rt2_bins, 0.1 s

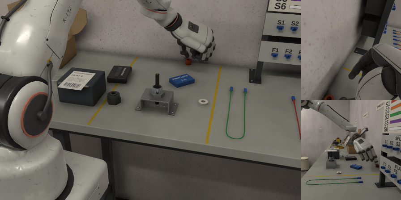R 855 -144 921, 47 8 -88, 17 -98 1, 31, tips 21 30 177, 22 103 178, 8 62 105, -14 57 94, -30 55 85. Camera -302 -378 1418, 81 29 -51, 34 -94 0

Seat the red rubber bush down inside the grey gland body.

0 128 132 127 129 125 125 198 128 132 128 128 126 128 128 128 128 128 128 128 128 128 128
